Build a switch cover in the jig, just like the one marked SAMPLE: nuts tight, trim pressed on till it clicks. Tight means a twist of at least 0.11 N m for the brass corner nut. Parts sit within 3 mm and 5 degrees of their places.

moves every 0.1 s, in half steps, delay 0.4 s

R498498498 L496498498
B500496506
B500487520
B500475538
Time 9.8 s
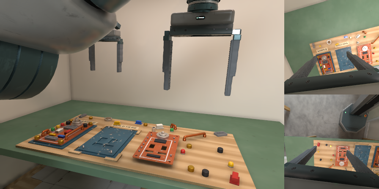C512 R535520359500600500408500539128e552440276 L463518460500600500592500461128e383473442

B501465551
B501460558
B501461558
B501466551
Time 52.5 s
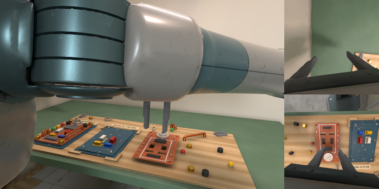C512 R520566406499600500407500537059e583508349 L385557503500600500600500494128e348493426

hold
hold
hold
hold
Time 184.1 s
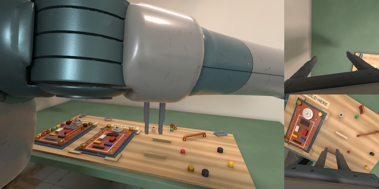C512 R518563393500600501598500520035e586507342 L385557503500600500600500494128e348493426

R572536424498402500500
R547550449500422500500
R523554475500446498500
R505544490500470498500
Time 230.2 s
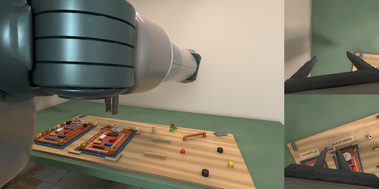C512 R473565448500600501581501441039e542506395 L385557504500600500600500494128e348493426

R503532486
R500516496
R500506498
hold
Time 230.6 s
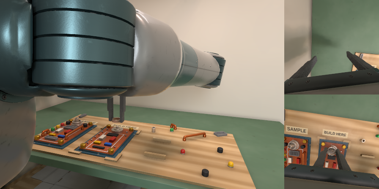C512 R479570433500600501596500473039e552510388 L385557503500600500600500494128e348493426

hold
hold
hold
hold
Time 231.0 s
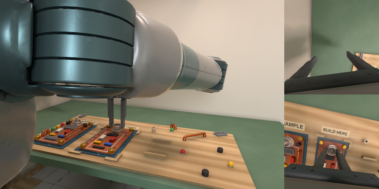C512 R479573432500600500597500475039e552512387 L385557504500600500600500494128e348493426

hold
R498498498
hold
hold
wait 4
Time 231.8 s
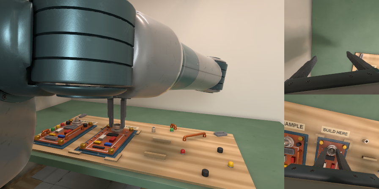C512 R479573432500600500597500475039e552512388 L385557504500600500600500494128e348493426

R502500498
R502502496500498500500
R502504496
R502506496
R500506498
R500504498
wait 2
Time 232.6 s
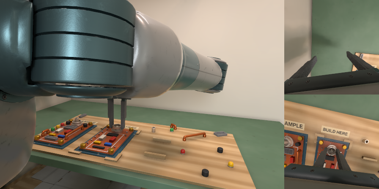C512 R479574432500600500597500476039e552512387 L385557504500600500600500494128e348493426

hold
R500502498
R500506498
R500510498
R500512498
hold
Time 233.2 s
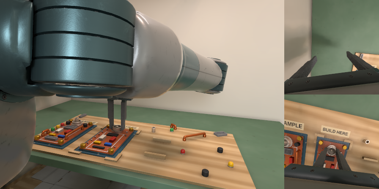C512 R479575432500600500597500476039e552513387 L385557504500600500600500494128e348493426

hold
R500502498
R500496498
R500494498
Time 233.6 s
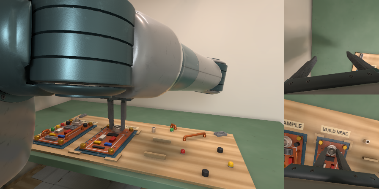C512 R479575432500600500597500476039e552513387 L385557503500600500600500494128e348493426

hold
hold
hold
hold
R500494498
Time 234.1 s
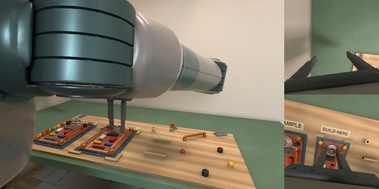C512 R479575432500600500597500476039e552513387 L385557504500600500600500494128e348493426

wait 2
R500498498
R500502498
hold
R500502498500500500514
R500500498500500500508
R500498498
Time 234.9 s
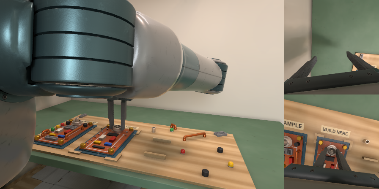C512 R479575432500600500597500476039e552513387 L385557504500600500600500494128e348493426

R500482498
R504462498
R522440501
R546428505e527454484
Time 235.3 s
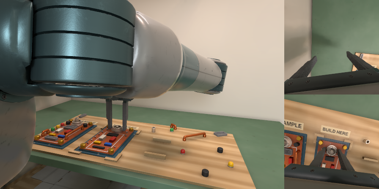C512 R479575432500600500597500476048e552513387 L385557504500600500600500494128e348493426

R579444511
R605468516500502500487
R619490519
R625500521
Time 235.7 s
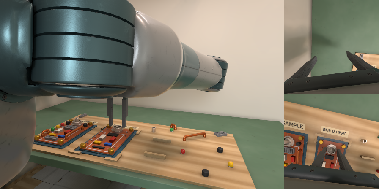C512 R481569432500600500597500476047e554508386 L385557504500600500600500494128e348493426

R623512519500502500500
R613524517
R581540511
R544548505
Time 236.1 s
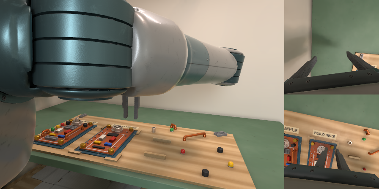C512 R499563435500600500597500475034e563505378 L385557504500600500600500494128e348493426

R518544501
R504530500
R498516498
R498506498
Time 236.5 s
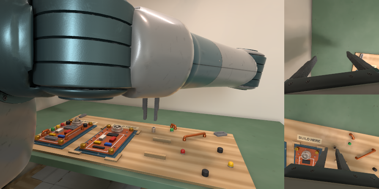C512 R516568438499600500597500474034e569508371 L385557504500600500600500494128e348493426

hold
hold
hold
R500510494
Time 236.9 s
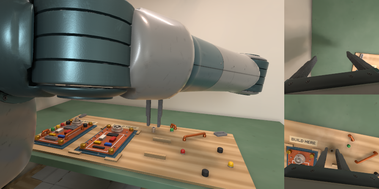C512 R517574438500600500597500474034e569510371 L385557504500600500600500494128e348493426

R502520492
R501524490
R500520494
hold
R498506498
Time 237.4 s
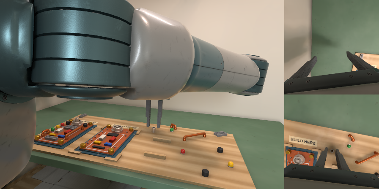C512 R518575438500600500597500474034e569510370 L385557504500600500600500494128e348493426

hold
R500500498500500500467
R500498498
hold
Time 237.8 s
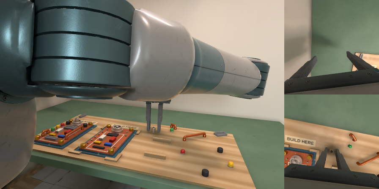C512 R518578438500600500597500474034e570512370 L385557504500600500600500494128e348493426

hold
hold
hold
R498500498
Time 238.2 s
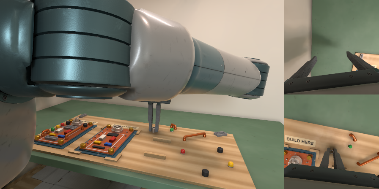C512 R518578437500600500597500474016e570512370 L385557504500600500600500494128e348493426

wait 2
R498480498
R496458498
R486426497
R468412494e487456523
R435426490
R403456484
R383480481498498500500
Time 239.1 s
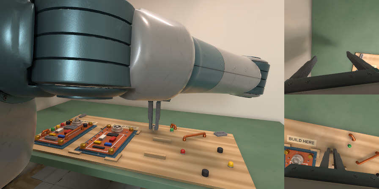C512 R517573437500600500597500474016e570510370 L385557504500600500600500494128e348493426

R375492481
R373498481500498500500
R379504481
R403520484
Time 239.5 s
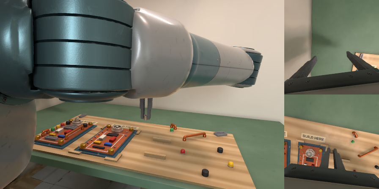C512 R503564435500600500597500474016e564505377 L385557504500600500600500494128e348493426

R433532490
R466534494
R486524497
R498512496
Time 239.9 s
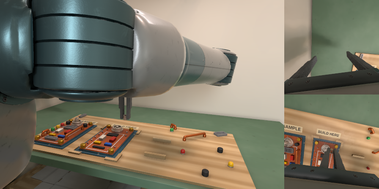C512 R483564433501600500597499475016e554506387 L385557504500600500600500494128e348493426

hold
R502500498
hold
hold
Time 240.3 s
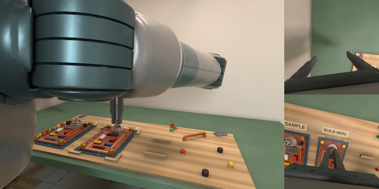C512 R479569432500600500597500475016e551509388 L385557504500600500600500494128e348493426

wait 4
R500500496
R500502496
R502506496
R502506496
R500508496
R500506498
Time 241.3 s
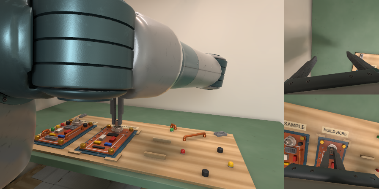C512 R479570432500600500597500475016e551510388 L385557504500600500600500494128e348493426

R500506498
hold
hold
R500510498
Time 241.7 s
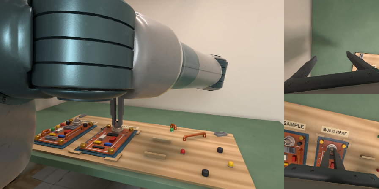C512 R479571432500600500597500475016e552510388 L385557504500600500600500494128e348493426

R500514498
R500518498
R500518498
hold
R500512498
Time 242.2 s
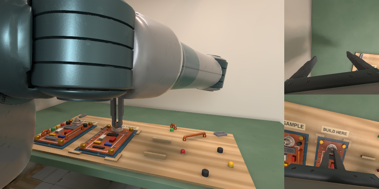C512 R479571432500600500597500475016e552511388 L385557503500600500600500494128e348493426

hold
hold
R500502498
R500496498
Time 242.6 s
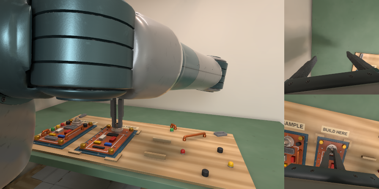C512 R479572432500600500597500475016e552511388 L385557503500600500600500494128e348493426

R500494498
hold
hold
hold
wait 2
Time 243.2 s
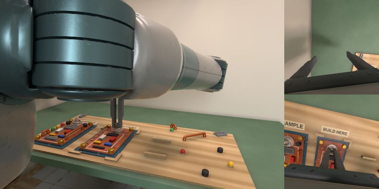C512 R479572432500600500597500475016e552511388 L385557504500600500600500494128e348493426

R500498498
R500502498
hold
R500500498500500500515
R500500498500500500508
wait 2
R500498498
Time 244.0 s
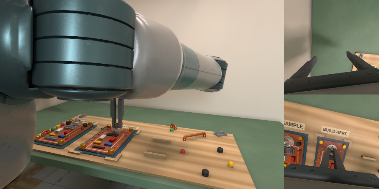C512 R479572432500600500597500475016e552511388 L385557504500600500600500494128e348493426

R500480498
R506460494
R533444476
R568446456
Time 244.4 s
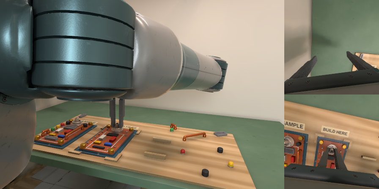C512 R479572432500600500597500475024e552511388 L385557504500600500600500494128e348493426

R597462438
R612482427500500500508e591486409
R618496423e592488396
R620500423
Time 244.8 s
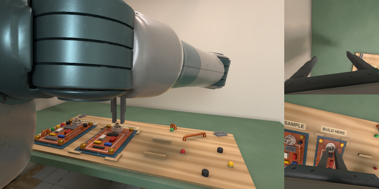C512 R484565429500600500597500475024e556507384 L385557504500600500600500494128e348493426

R618502421498502500500
R618500421
R618500423
R618502423
